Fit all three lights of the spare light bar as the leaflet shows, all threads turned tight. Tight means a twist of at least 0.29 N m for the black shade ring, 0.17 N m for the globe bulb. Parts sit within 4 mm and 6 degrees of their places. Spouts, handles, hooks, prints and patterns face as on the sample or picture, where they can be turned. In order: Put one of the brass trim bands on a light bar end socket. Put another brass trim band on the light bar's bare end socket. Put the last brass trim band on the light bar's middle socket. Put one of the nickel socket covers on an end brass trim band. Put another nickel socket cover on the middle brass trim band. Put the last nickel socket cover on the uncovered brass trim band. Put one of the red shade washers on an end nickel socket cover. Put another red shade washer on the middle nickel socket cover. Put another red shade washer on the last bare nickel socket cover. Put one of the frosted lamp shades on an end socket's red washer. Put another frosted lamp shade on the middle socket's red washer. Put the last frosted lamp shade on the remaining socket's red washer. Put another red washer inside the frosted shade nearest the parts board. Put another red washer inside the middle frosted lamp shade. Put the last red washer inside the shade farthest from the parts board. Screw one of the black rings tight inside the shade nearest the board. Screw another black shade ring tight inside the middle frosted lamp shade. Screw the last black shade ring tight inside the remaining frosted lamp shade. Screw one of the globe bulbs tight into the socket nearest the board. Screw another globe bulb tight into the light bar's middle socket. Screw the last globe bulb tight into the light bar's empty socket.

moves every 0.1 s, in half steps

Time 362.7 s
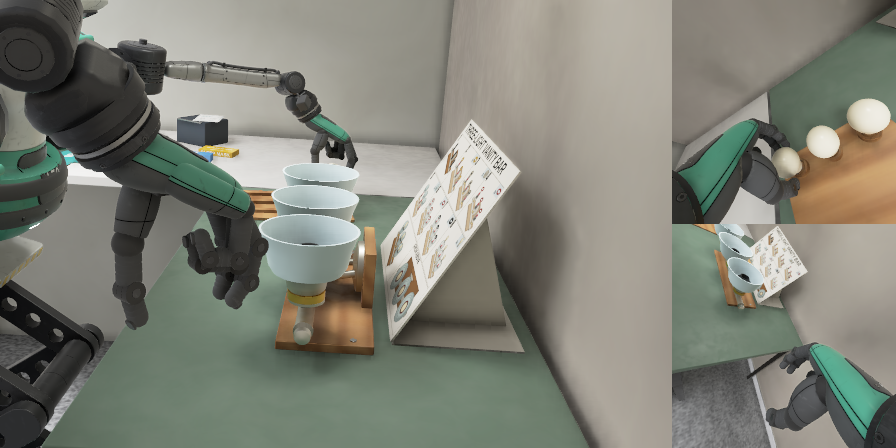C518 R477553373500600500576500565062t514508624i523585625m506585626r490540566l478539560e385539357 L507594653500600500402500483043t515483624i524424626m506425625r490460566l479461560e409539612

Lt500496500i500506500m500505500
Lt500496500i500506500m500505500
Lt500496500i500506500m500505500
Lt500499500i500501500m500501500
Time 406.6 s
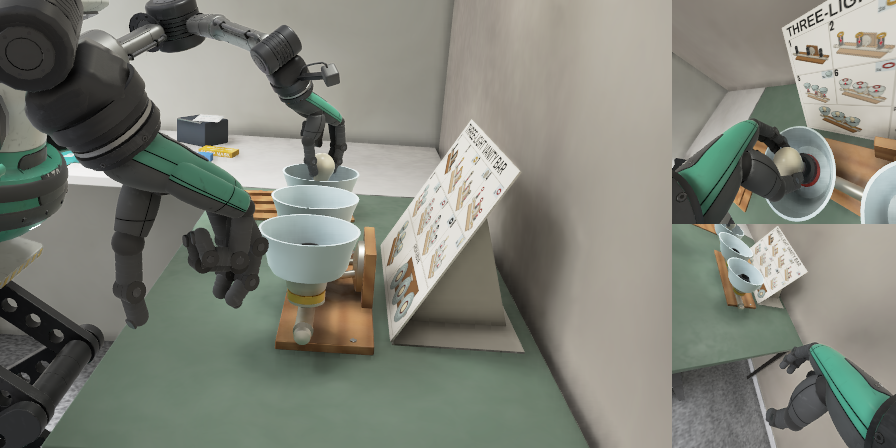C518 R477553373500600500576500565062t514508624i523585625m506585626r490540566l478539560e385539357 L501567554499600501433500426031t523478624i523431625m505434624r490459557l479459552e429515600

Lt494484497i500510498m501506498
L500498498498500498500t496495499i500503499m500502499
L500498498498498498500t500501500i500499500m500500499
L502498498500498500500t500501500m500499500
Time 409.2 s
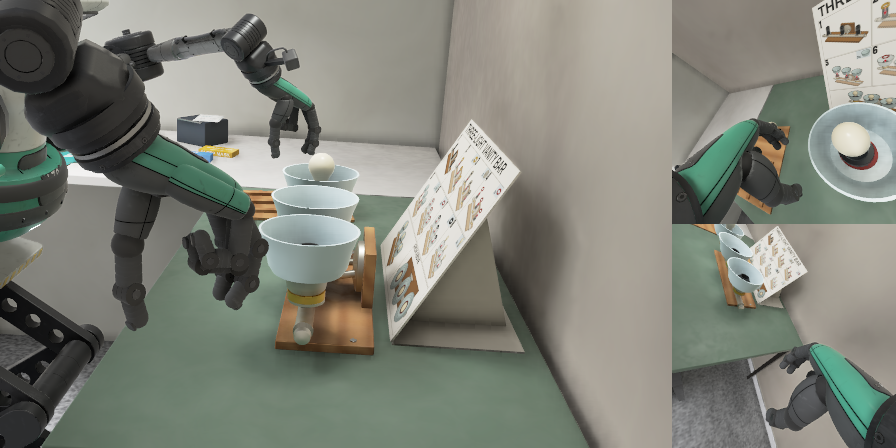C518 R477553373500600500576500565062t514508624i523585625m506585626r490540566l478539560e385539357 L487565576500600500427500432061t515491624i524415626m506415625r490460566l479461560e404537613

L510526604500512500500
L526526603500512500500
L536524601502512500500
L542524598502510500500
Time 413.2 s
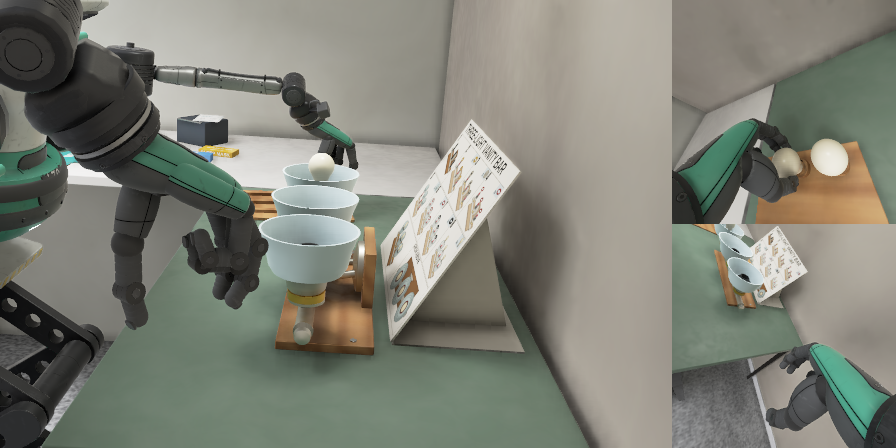C518 R477553373500600500576500565062t514508624i523585625m506585626r490540566l478539560e385539357 L509594637500600500412500452034t515479624i524430625m506429625r490460563l479461557e403541613

L500498500i499510498m500508498r500500497l501499498
L500478500500498500500l501499498
L500450498500494500500r500500497l500500498
L502420496500488500500
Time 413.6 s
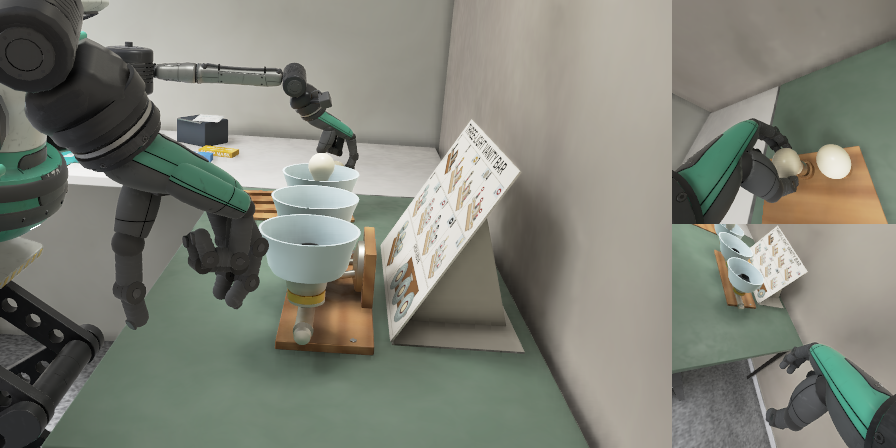C518 R477553373500600500576500565062t514508624i523585625m506585626r490540566l478539560e385539357 L509587637500600500414500449034t515479624i524430625m507430625r490460560l479460554e403540613

L502400490500480500500t502483496r500499497l500500498
L499392474500476500500
L496398454500474500500
L495412430500474500500r500499498l500499498
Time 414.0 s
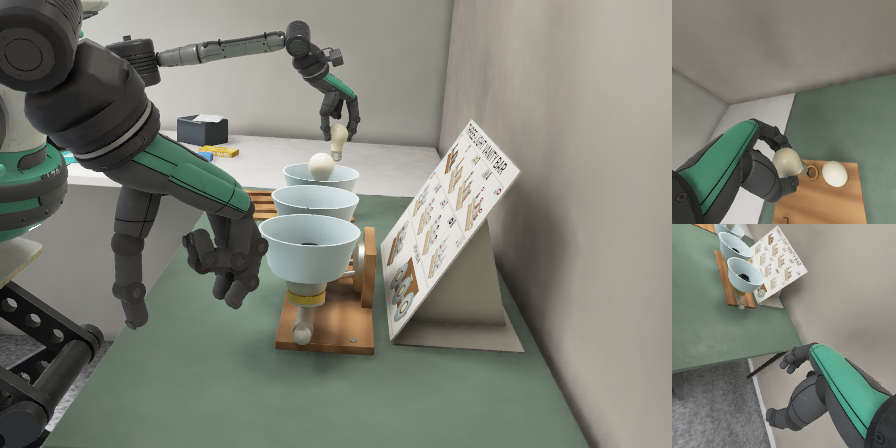C518 R477553373500600500576500565062t514508624i523585625m506585626r490540566l478539560e385539357 L508568632500600500422500437034t515479624i524430625m507430625r490459558l478460552e405537613

L494430410500472502500
L494450396500472502500
L493466386500474502500r500498499l500499500e532468489
L491476382500474502500e535462487
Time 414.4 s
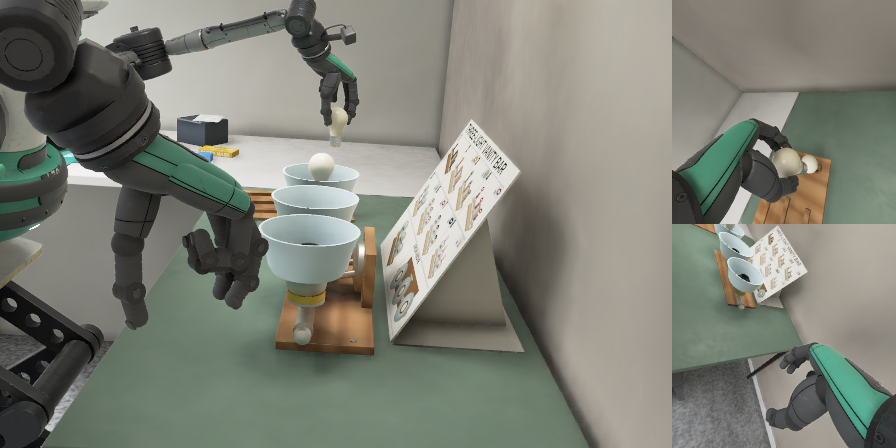C518 R477553373500600500576500565062t514508624i523585625m506585626r490540566l478539560e385539357 L507555609500600500437500422034t515479624i524430625m507430625r490458556l478458551e411532612

L491478382500474502500e547456480
L491480384500474502500e551454476
L493478382500474502500e555450470
L491478382498474500500e561448462
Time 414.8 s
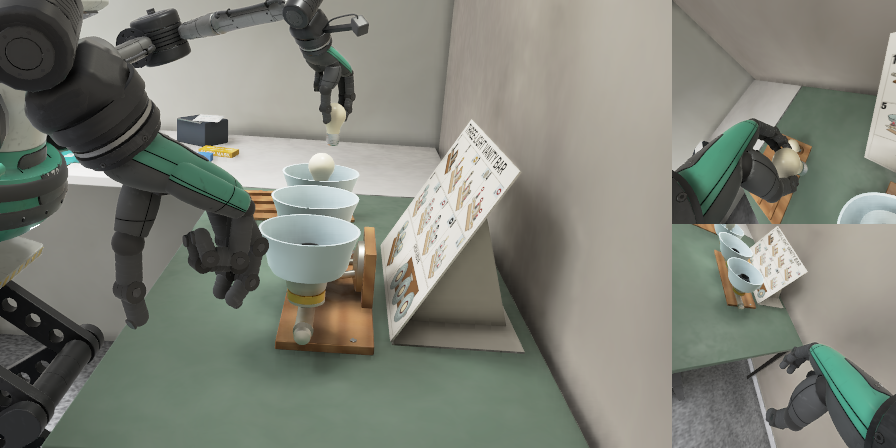C518 R477553373500600500576500565062t514508624i523585625m506585626r490540566l478539560e385539357 L505550585500600501453501412034t515479624i524430625m507430625r490457556l478458551e420523607

L491480382498474502500e564448453
L491478382500474502500e564440443
L491478382500474502500e557428432
L491478384500474500500e549422422
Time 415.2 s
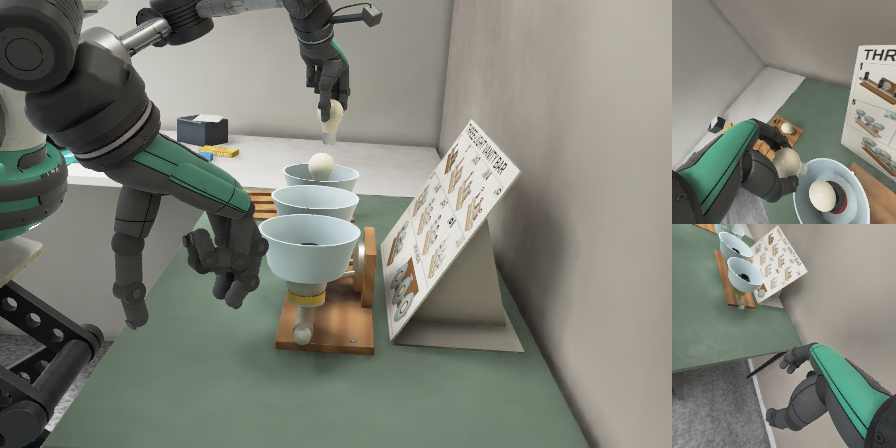C518 R477553373500600500576500565062t514508624i523585625m506585626r490540566l478539560e385539357 L503545561500600500471501404034t515479624i524430625m507430625r490457556l478458551e433511596

L491478386498474500500e545424412
L491476384498474500500e536426404
L491478384498474502500e532432395
L491482386500474502500e526442391
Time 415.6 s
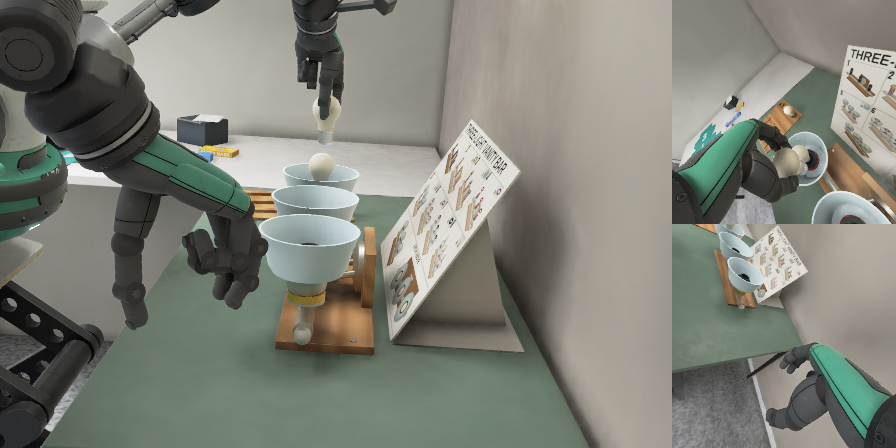C518 R477553373500600500576500565062t514508624i523585625m506585626r490540566l478539560e385539357 L502540537500600500489500401034t515479624i524430625m507430625r490457556l478458551e441496576

L491492386500474500500e524454389
L492518392500474500500e528478399
L492548406498474500500e527494411
L495576436498476500500e521504433
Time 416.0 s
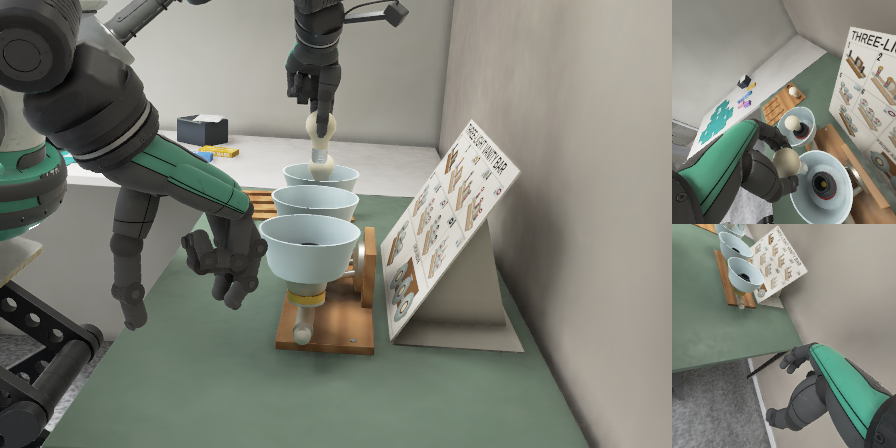C518 R477554373500600500576500565062t514508624i523585625m506585626r490540566l478539560e385539357 L500545516500600500508500400034t515479624i524430625m507430625r490457556l478458551e447491555

L497584464498480500500e522514459
L497568486498486500500e517516483
L498544498
L498524502500498500500t503483497
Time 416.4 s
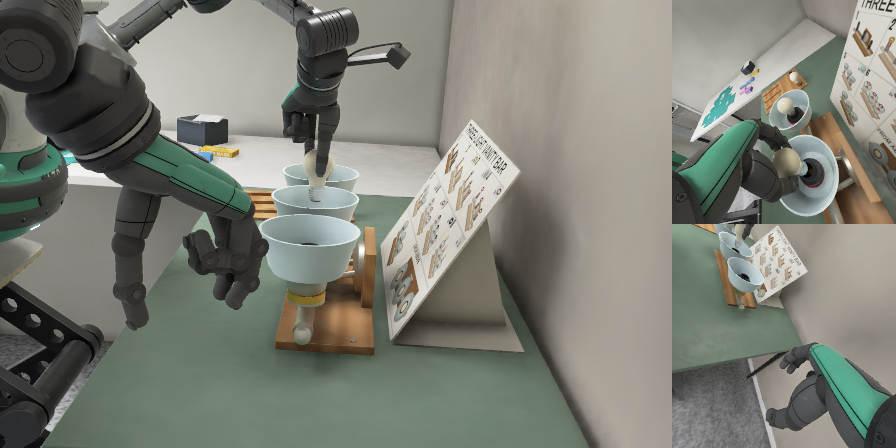C518 R477553373500600500576500565062t514508624i523585625m506585626r490540566l478539560e385539357 L500557513500600500517500401034t515479624i524430625m507430625r490457556l478458551e450494550

L500512502
L500506500
hold
hold
L500510500
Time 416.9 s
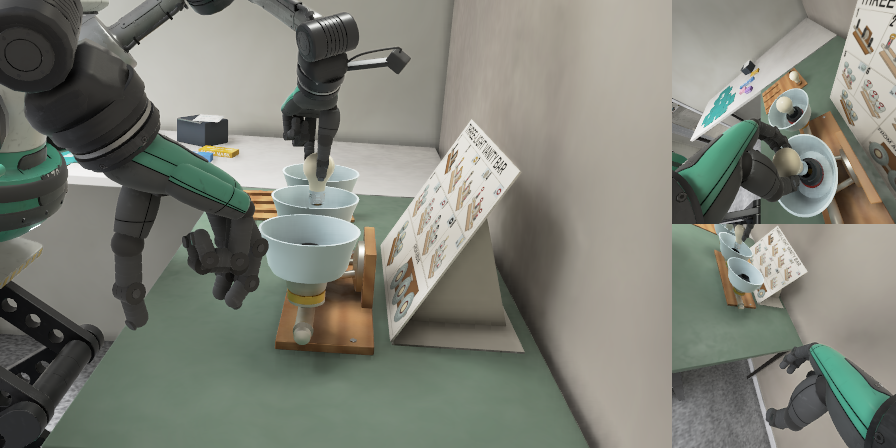C518 R477553373500600500576500565062t514508624i523585625m506585626r490540566l478539560e385539357 L500558513500600500517500401034t517479625i524430625m507430625r490457556l478458551e451494550

L500520500
L500524500
L500520500
L498516500
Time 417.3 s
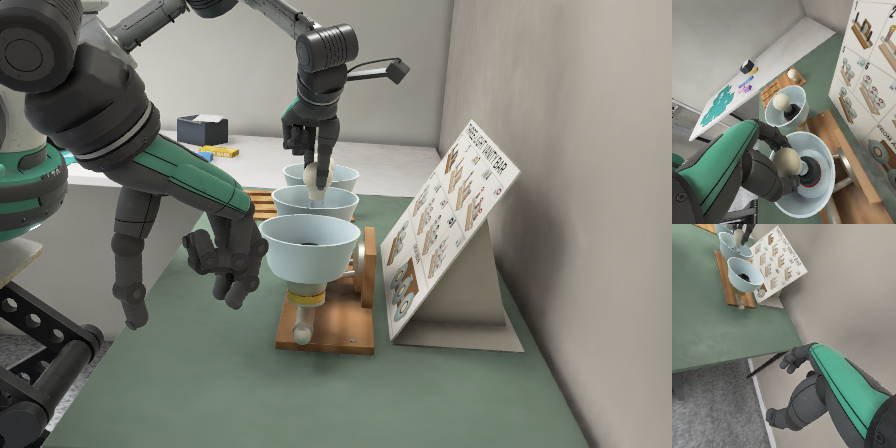C518 R477553373500600500576500565062t514508624i523585625m506585626r490540566l478539560e385539357 L500562513500600500517500401034t517479625i524430625m507430625r490457556l478458551e452496550

L498516500t501483496
L500516500
L500514500
L500510500
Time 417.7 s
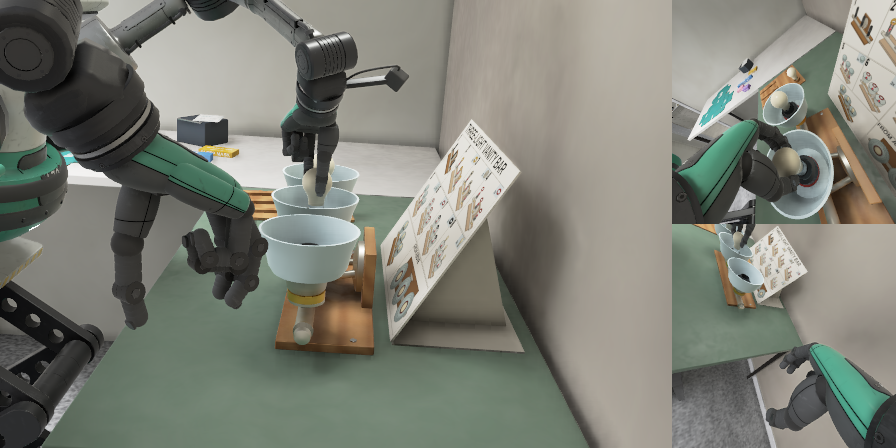C518 R477553373500600500576500565062t514508624i523585625m506585626r490540566l478539560e385539357 L500564513500600500517500401034t516478624i524430626m507430625r490457556l478458551e453496550

hold
L500510500
hold
L500510500500508500500
L500510500500544500500
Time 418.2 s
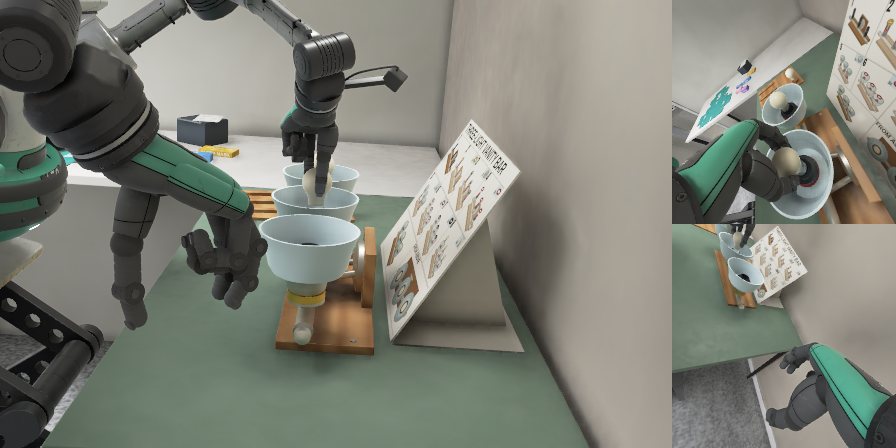C518 R477553373500600500576500565062t514508624i523585625m506585626r490540566l478539560e385539357 L500564513500600500512500401033t516478624i524430625m507430625r490457556l478458551e452496550

L500510500498584500500e476480541
L500508500498606502500t500484497e466478561
L498508500500612502500e471498583
L498508500500612500500e474520599
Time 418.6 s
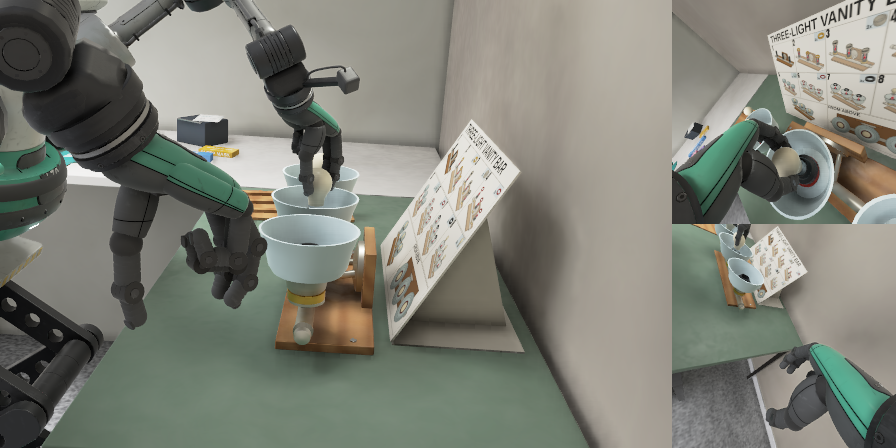C518 R477553373500600500576500565062t514508624i523585625m506585626r490540566l478539560e385539357 L500565513500600500443500418033t517478624i524430625m507430625r490457556l478458551e447494561

L498508500498612500500e468530605
L498508498498612500500e460534604
L498506498498612500500e454540602
L498506498498614500500
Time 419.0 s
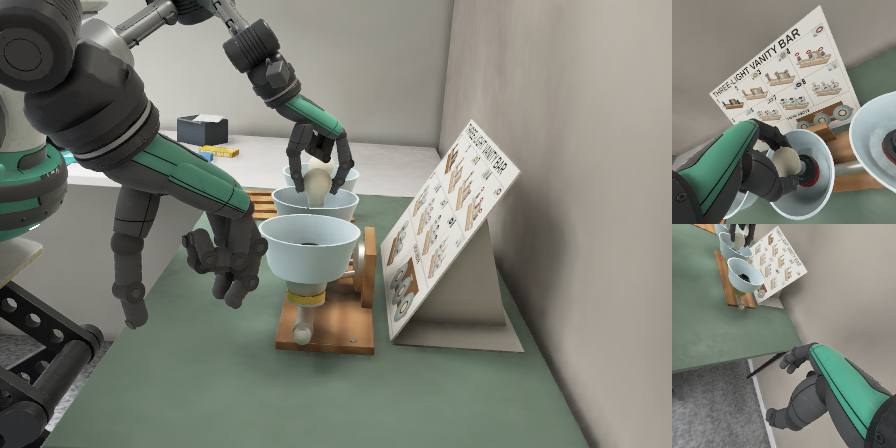C518 R477553373500600500576500565062t514508624i523585625m506585626r490540566l478539560e385539357 L500565513499600500402499483033t516478624i524430625m506430625r490457556l478458551e440501582

L496508500498612500500e457562586
L496506500498608498500e463558568
L496506498498604498500
L498506498498602500500
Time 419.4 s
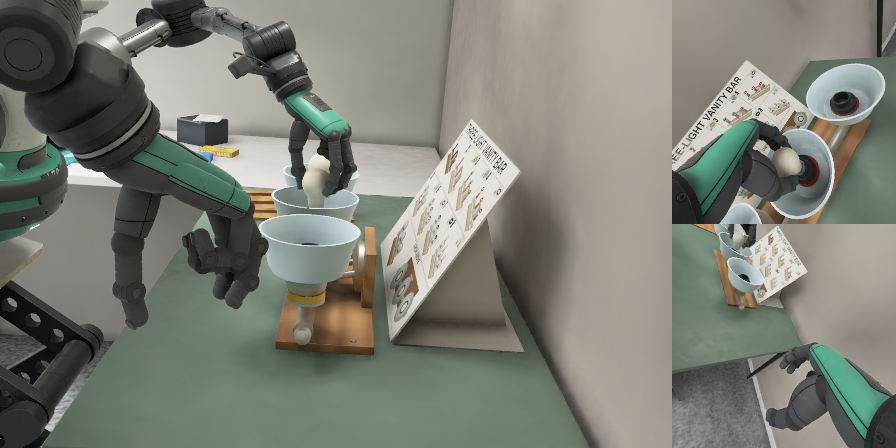C518 R477553373500600500576500565062t514508624i523585625m506585626r490540566l478539560e385539357 L500565513500600500416500555033t515478624i524430625m506429625r490457556l478458551e433512596

L498506500498600500500e511566520
L498506500498600500500
L498506500498602500500
L498506500498606500500
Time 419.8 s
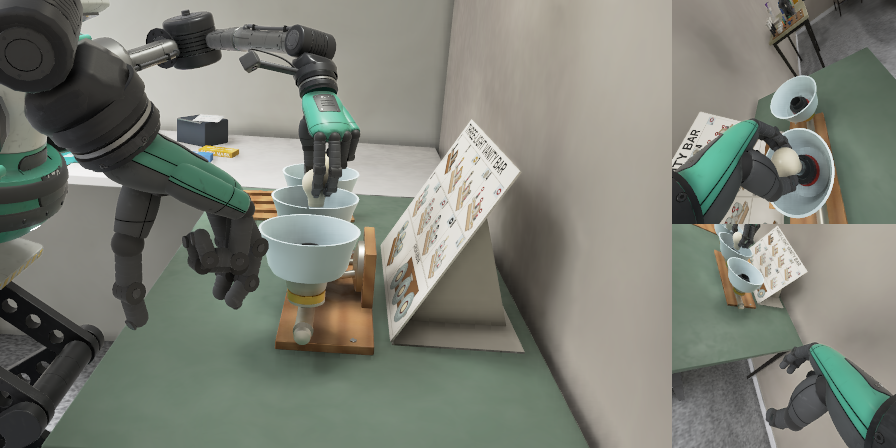C518 R477553373500600500576500565062t514508624i523585625m506585626r490540566l478539560e385540357 L500565513500600501472499596033t515478624i524431625m506430625r490457556l478458551e437523597

L498506500498610500500
L498506500498612500500
L498506498498612502500e569510427
L498506498500612502500
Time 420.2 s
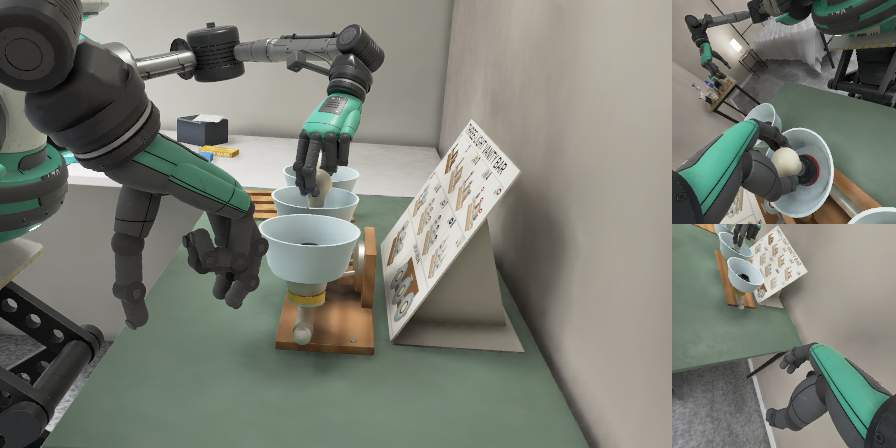C518 R477553373500600500576500565062t514508624i523585625m506585626r490540566l478539560e385540357 L500565513500600500548500588033t515478624i524431625m506430625r490457556l478458551e450527587

L498506498500614500500e560496410
L498506500498614500500e550490410
L498504500500612502500
L498506498500608502500e529464413
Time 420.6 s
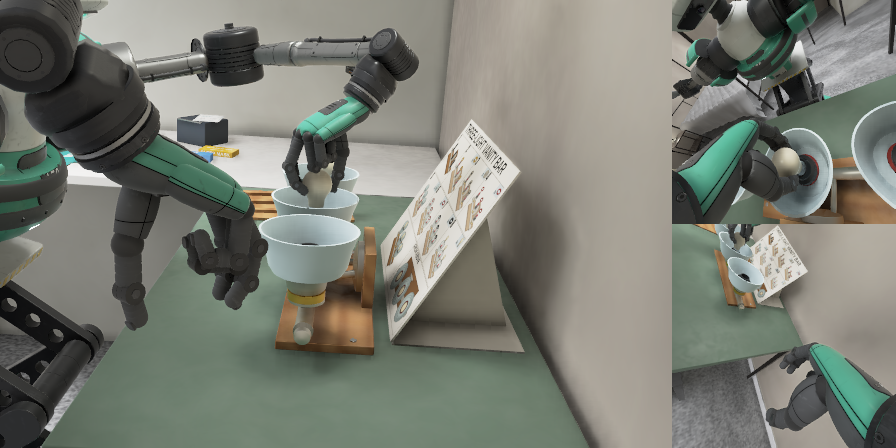C518 R477553373500600500576500565062t514508624i523585625m506585626r490540566l478539560e385539357 L500565513500600500596500528033t516479625i524431625m506431625r490457556l478458551e461527569

L498506498500600502500e509418416
L498504500500594500500e491400418
L500502500500598500500e483412421
L500502500500602500500e482436441
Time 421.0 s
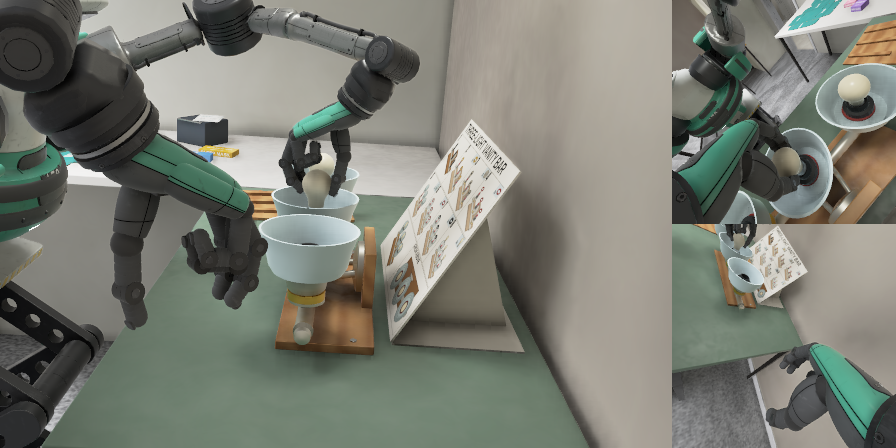C518 R477553373500600500576500565062t514508624i523585625m506585626r490540566l478539560e385539357 L500565513500600499592500460033t517478625i524431625m507431625r490457556l478458551e460510553

L500502500502572500500t499483496
hold
L500502500500506500500
hold
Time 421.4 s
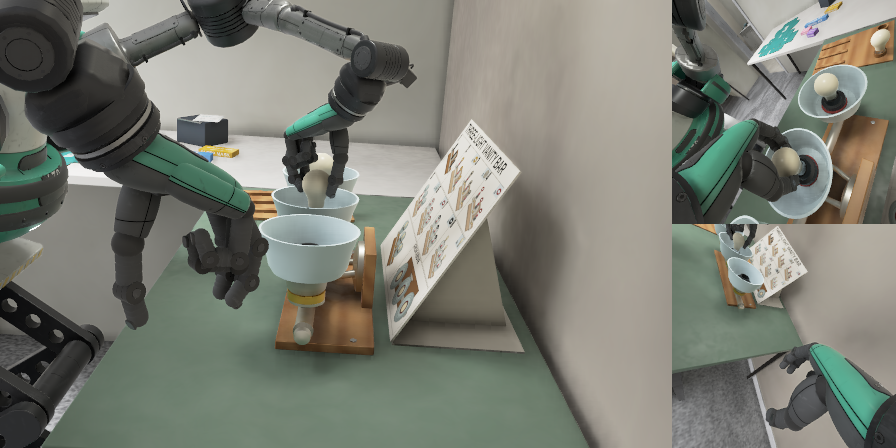C518 R477553373500600500576500565062t514508624i523585625m506585626r490540566l478539560e385540357 L500565513500600500580500441033t516478624i524431625m507431625r490457556l478458551e459506549

Lt499486497i499507498m500505498
Lt500495499i499503499m500502499
L500504500500496500500t500501500i500499500m500499500
L500504500500494500500t500501500i500499500
L500502500500494500500t500502500i500498500m500499500
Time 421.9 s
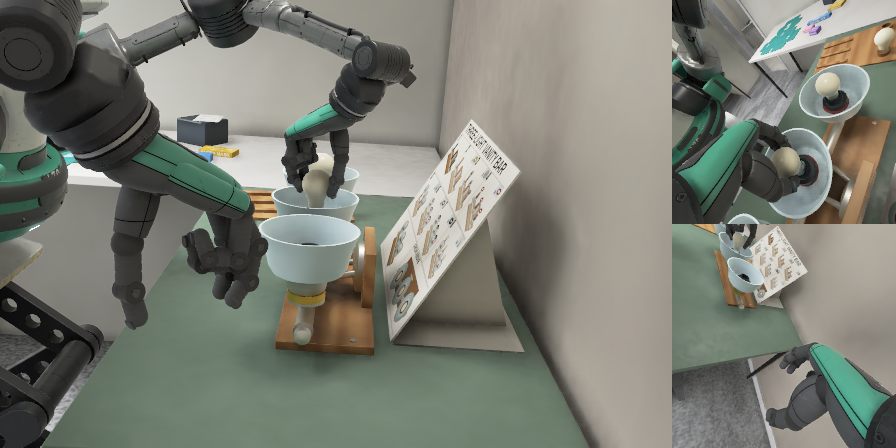C518 R477553373500600500576500565062t514508624i523585625m506585626r490540566l478539560e385540357 L500565513500600500582500443036t516480625i525429625m507429625r490457556l478458551e459507549

L500500500500488500500t500502500i500498500m500498500
L498496500500478500500t500505500i500494500m500495500r500501501l500500501e498496502
L498498500500448500500t500504500i500494500m500495500r500502504l501502503
L500500500500414500500t499502500l501503504e506526538
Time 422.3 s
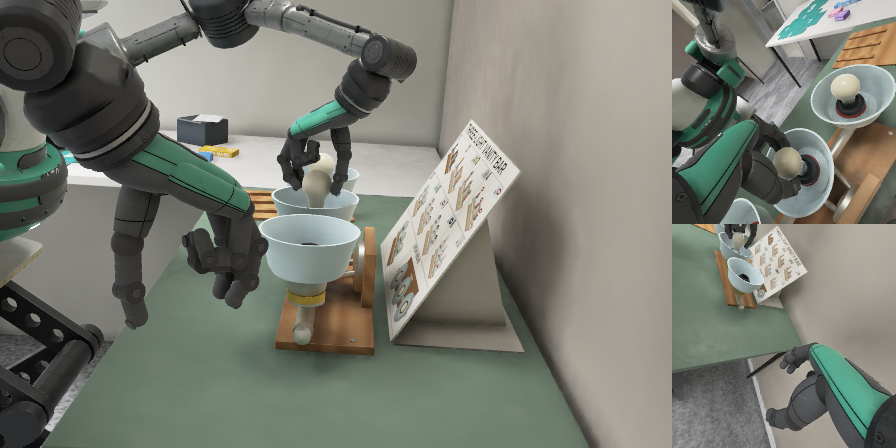C518 R477553373500600500576500565062t514508624i523585625m506585626r490540566l478539560e385539357 L500565512500600500594500467046t516484625i525423625m507424625r490459558l478459553e459507550

L500504502500392500500i499499500r500501506l500501504
L502504502500388500500m500499500r500501505l500500503e493532578
L500500502500388500500r500501504l500500503e484530591
L498500502500388500500r500500502e474536601
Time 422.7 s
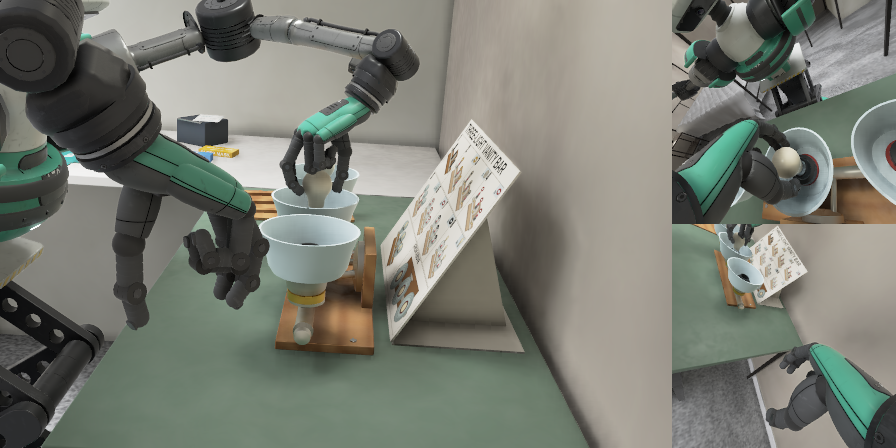C518 R477553373500600500576500565062t514508624i523585625m506585626r490540566l478539560e385539357 L500565513500600501590500544047t515484625i524423625m507423625r490460564l478460557e458514565

L498500500500388500500r500500502l500500502e460532604
L498502500498388500500l501500501
L500500500498388500500l501501501
L500500500500388498500e429484577
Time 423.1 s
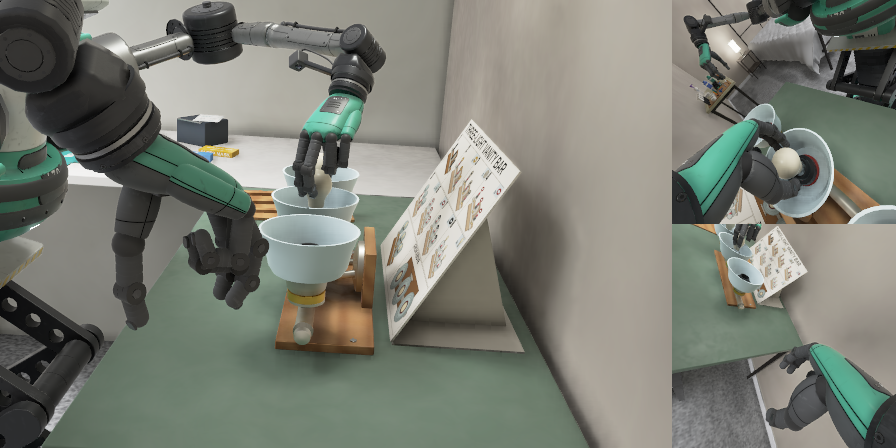C518 R477553373500600500576500565062t514508624i523585625m506585626r490540566l478539560e385539357 L500565513499600501540500591047t515484625i524423625m507422625r490460566l479461559e449518585

L498500500500390498500
L498500500500390498500e428470551
L498500500500394498500
L498500500500400498500e444446512
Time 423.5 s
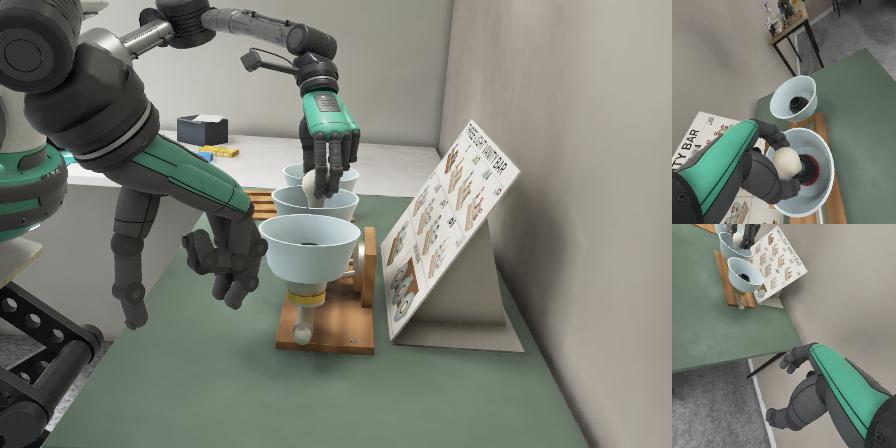C518 R477553373500600500576500565062t514508624i523585625m506585626r490540566l478539560e385540357 L500565513499600501456499590047t515484625i524423625m507422625r490460566l479461559e435513595

L498500498500406498500
L498502498500410500500e476454489
L498502498500412500500e496480490
L500502500502408500500e517496485
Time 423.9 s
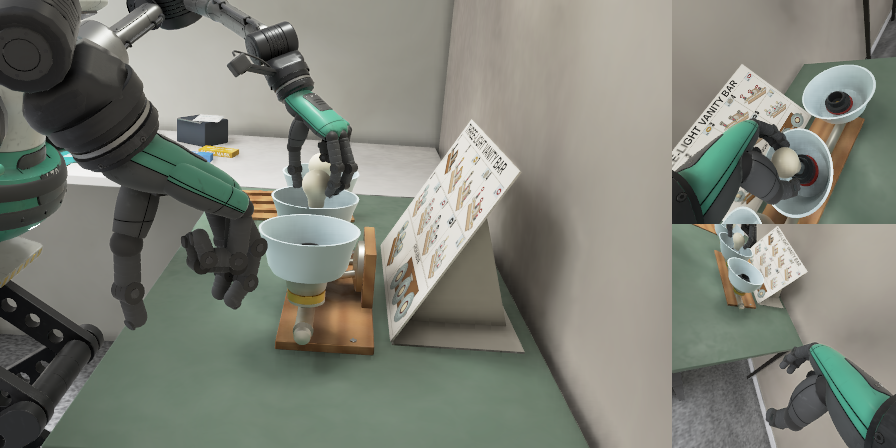C518 R477553373500600500576500565062t514508624i523585625m506585626r490540566l478539560e385539357 L500565513499600500411499546047t515484625i524423625m507422625r490460566l479461559e430504594

L500502500502402500500e537504475
L502502500502394500500e550494456
L502502498502390500500
L500500498502388500500
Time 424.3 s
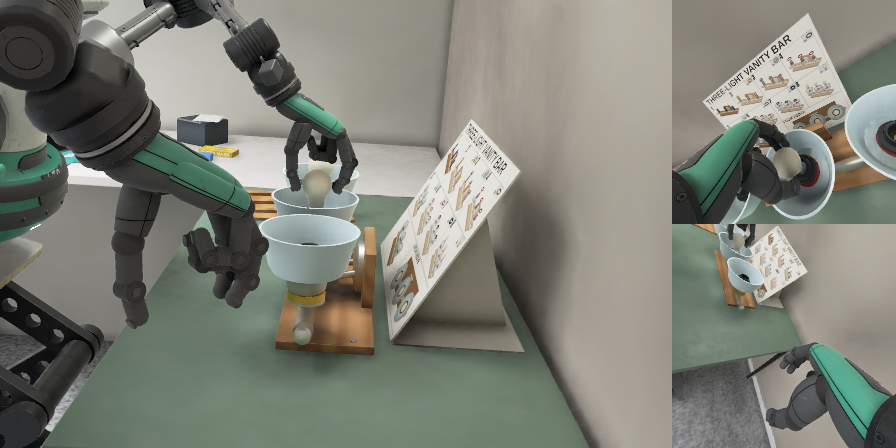C518 R477553373500600500576500565062t514508624i523585625m506585626r490540566l478539560e385539357 L500564513500600499404499473047t515484625i524423625m507422625r490460566l479461559e439502585

L498502498502388500500e546458398
L500502500502388500500
L500504500502388502500e540482400
L498504500502388504500e532488403
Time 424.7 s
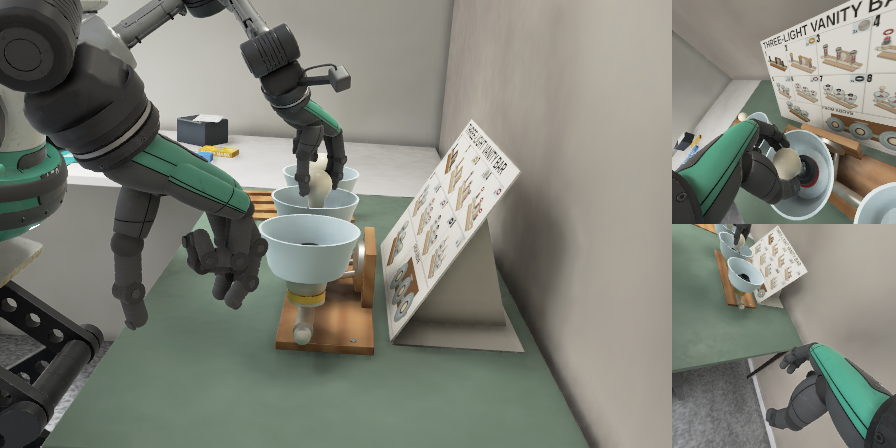C518 R477553373500600500576500565062t514508624i523585625m506585626r490540566l478539560e385539357 L500565513500600499452499412047t515484625i524423625m507422625r490460566l479461559e448496565

L498502498502388502500
L498502498502388502500e529512429
L500502500502390502500
L500502500502424500500
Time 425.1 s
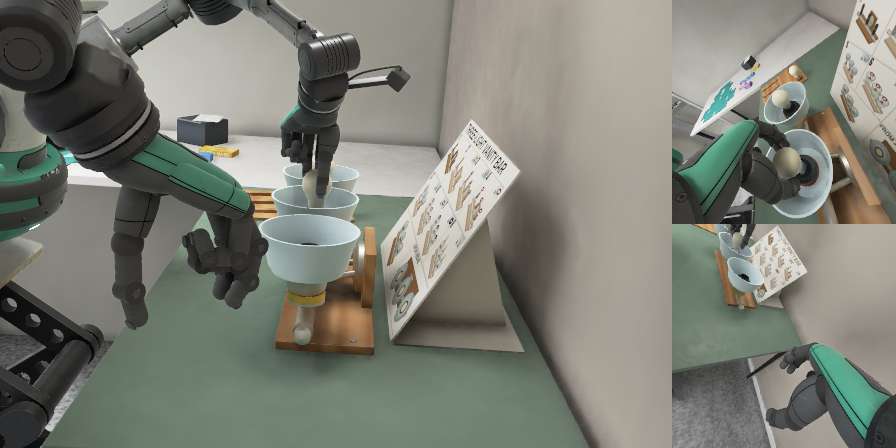C518 R477553373500600500576500565062t514508624i523585625m506585626r490540566l478539560e385539357 L500564513500600500528500404047t515484625i524423625m507422625r490460566l479461559e454498550

L500504500500468500500
L498502502
hold
Lt500498500i500502500m500501500
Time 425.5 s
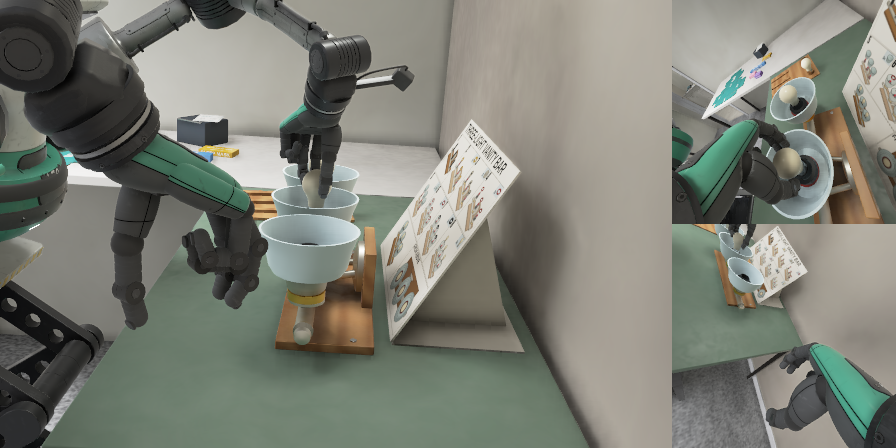C518 R477553373500600500576500565062t514508624i523585625m506585626r490540566l478539560e385539357 L500564513500600500534500406047t515484625i524423625m507422625r490460566l479461559e455499549

L500502500500502500500t500495500i500505500m500504500
L500504502500504500500t500495500i500505500
L498504502500506500500t500495500i500505500m500504500
L498502502500506500500t500501500i500505500m500504501
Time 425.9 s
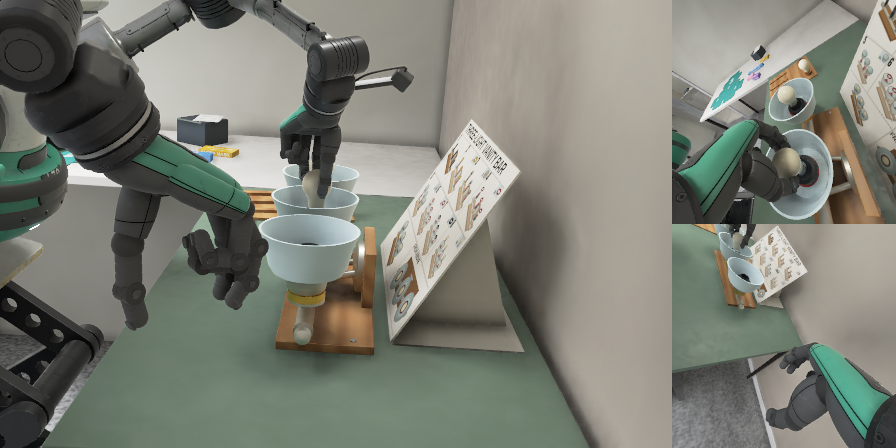C518 R477553373500600500576500565062t514508624i523585625m506585626r490540566l478539560e385539357 L500565513500600500532500405038t515481625i524428625m507427625r490460566l479461559e455499550

L498500500500506500500t500501500i500505500m500504501
L498502500500508500500i500500499m500505500
L500502500500514500500i500499500m500506500
L500502500500522500500t500495499i500503499m500502499
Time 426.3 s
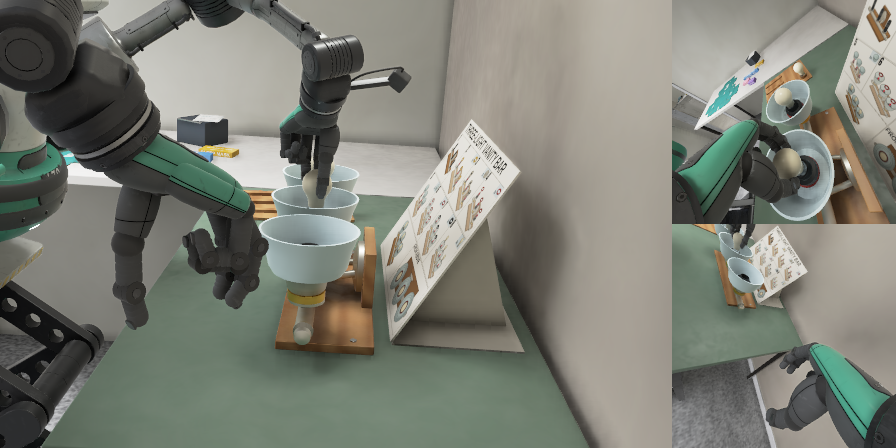C518 R477553373500600500576500565062t514508624i523585625m506585626r490540566l478539560e385539357 L500565513500600500524500403037t516482625i524429625m507431626r490460566l479461559e454499551

L500502500500552500500t500488498i499507499m500504498r500500498l500499499e483482519
L500502500498584500500t500486497i499508498m499505497r500500497l501500497
L498500500498604500500i499507499m499506498l501500497e466476557
L498500500498610500500t500486498i499508499m500507498r500500497l501500497
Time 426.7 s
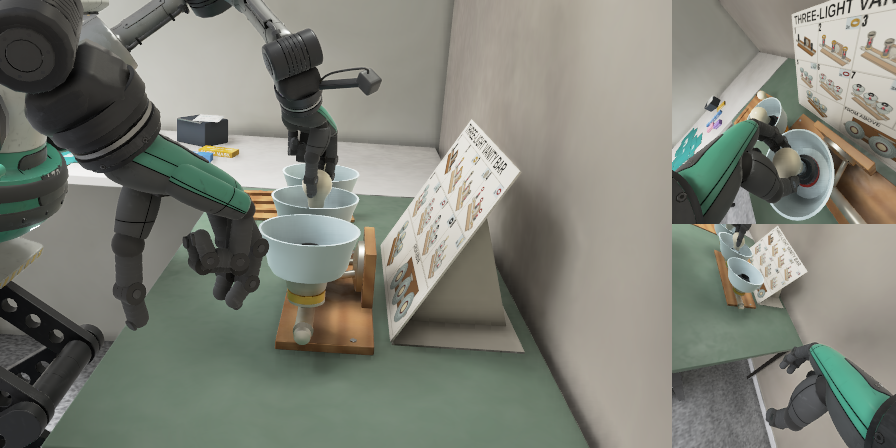C518 R477553373500600500576500565062t514508624i523585625m506585626r490540566l478539560e385539357 L500565513499600500464499407034t516480624i524430625m506431625r491460563l479461556e450496558

L498500500500612498500t500484497i499509498m500508498r500500497
L498502498498612498500t500483496i499510497m500508497r500500497l500500498e468526601
L498502498498610500500r500500497l500500498
L496500498498610500500i499511498m500509497l500500498
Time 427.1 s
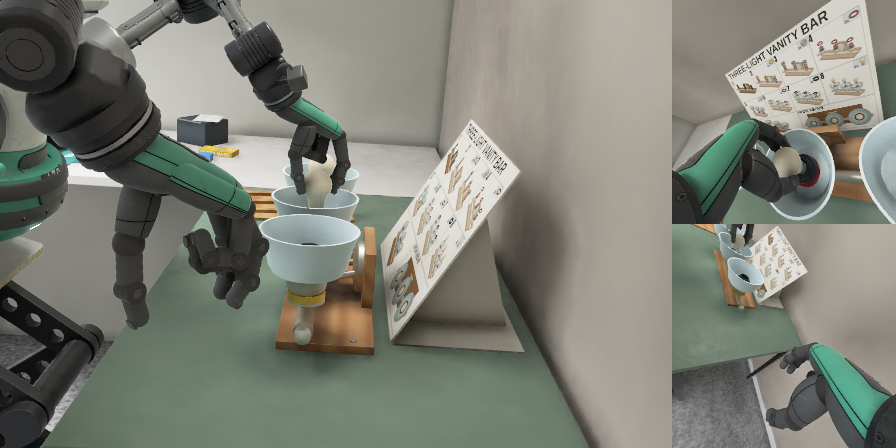C518 R477553373500600500576500565062t514508624i523585625m506585626r490540566l478539560e385539357 L500565513499600500408500460033t516479624i524430625m506431625r491460559l479461554e443499577

L496500498498610500500r499499498l500499498
L496500498498610500500e453556586
L496500498498608500500
L496500498498604500500t500485497r500499499l500499499
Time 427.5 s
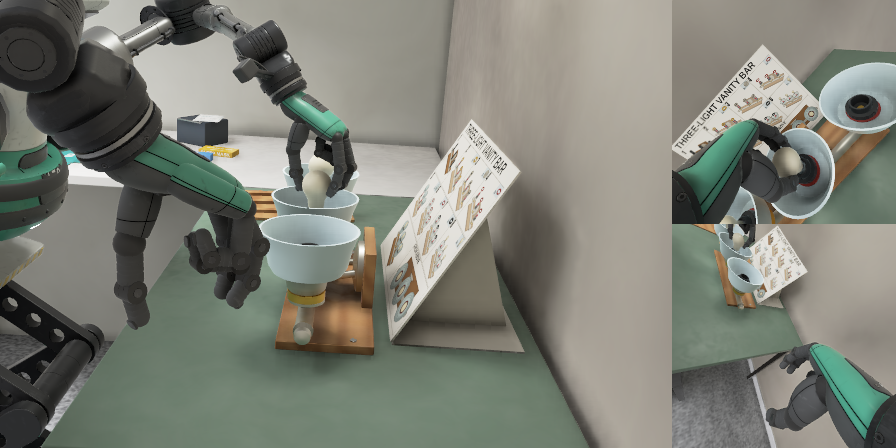C518 R477553373500600500576500565062t514508624i523585625m506585626r490540566l478539560e385539357 L500565513500600501407500536033t515478624i524430626m506430626r490459558l479460552e435511594

L496500500496600500500e481546535
L496500500496598502500e499548520
L496500500498598502500r500499499l500499499e520558507
L496500500498604502500
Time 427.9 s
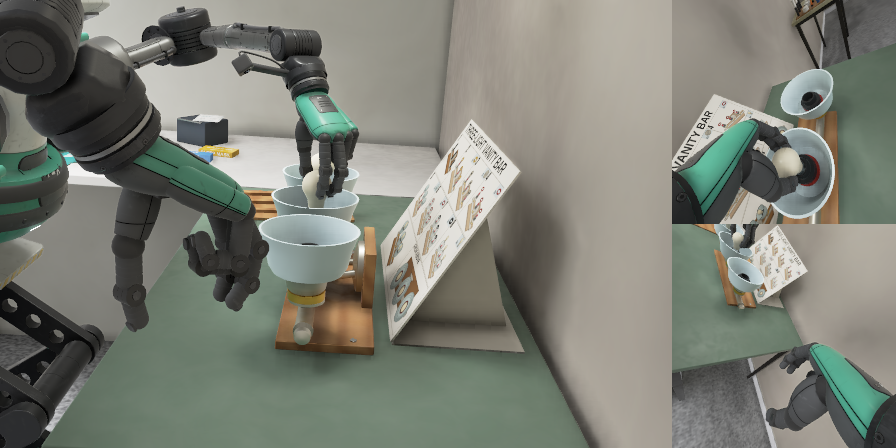C518 R477553373500600500576500565062t514508624i523585625m506585626r490540566l478539560e385540357 L500565513501600501452499588034t514479624i524430626m506430626r490458556l478458551e435522599

L496500500498608502500
L496500500498610502500
L496500500498612504500
L496500500498612504500e567506429
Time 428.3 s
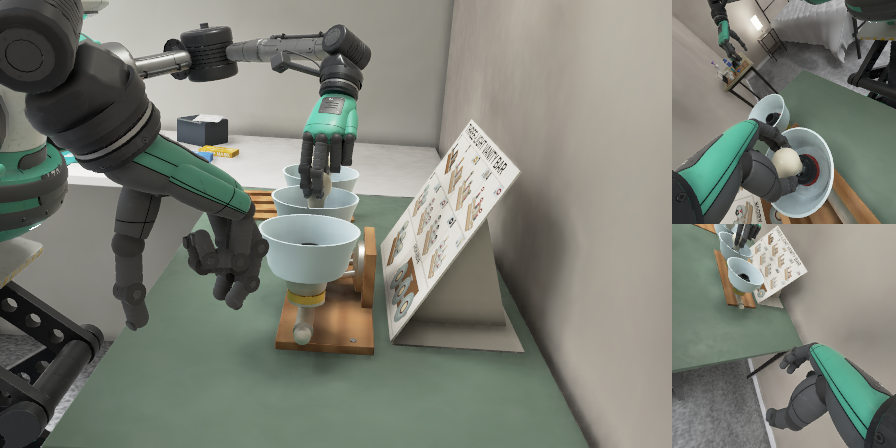C518 R477553373500600500576500565062t514508624i523585625m506585626r490540566l478539560e385539357 L500565513501600500519499598034t514479624i524430626m506430626r490458556l478458551e446528591

L496500502500612502500
L496500502500612500500t503484496r500499500e559494414
L498500502500612500500e550488410
L498500502500610500500
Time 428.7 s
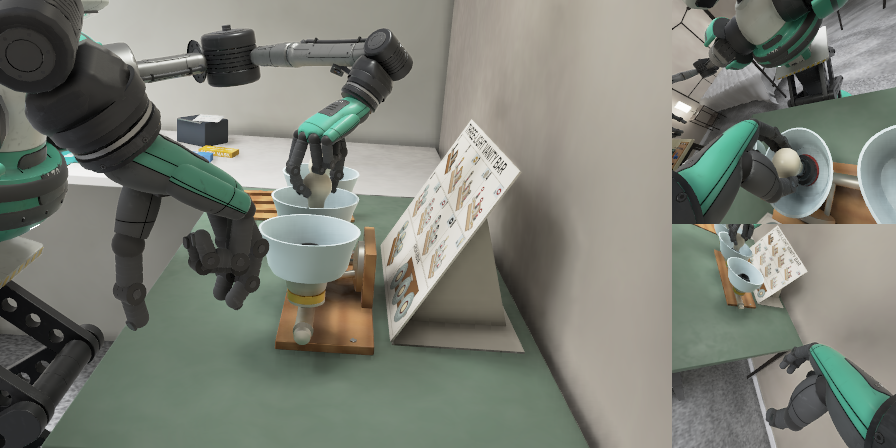C518 R477553373500600500576500565062t514508624i523585625m506585626r490540566l478539560e385539357 L500565513500600500583500555034t514479624i524431626m506431626r490457556l478458551e459528574

L498502500500608500500e527458415
L498502500500600500500e509416418
L498500502502592500500e491398418
L498500502500594500500e483410425
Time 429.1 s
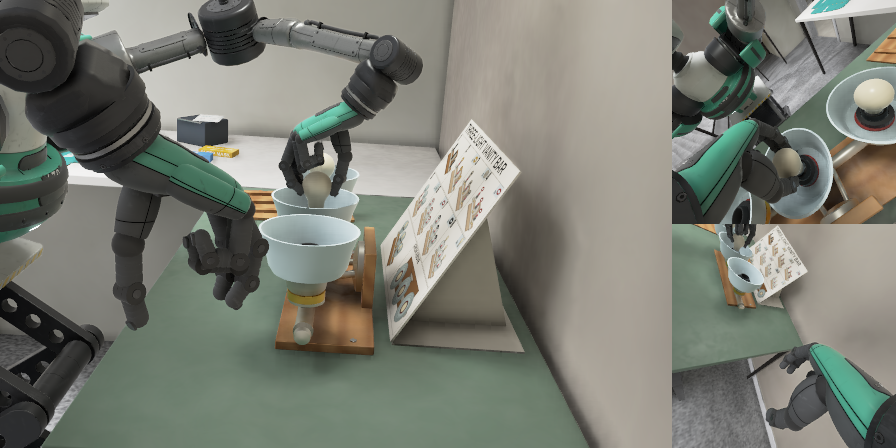C518 R477553373500600500576500565062t514508624i523585625m506585626r490540566l478539560e385540357 L500566513500600500598500478034t515480624i524431626m506432625r490457556l478458551e461515557

L500500502500600500500e482434441
L500500502500574500500
L500500502500534500500
hold
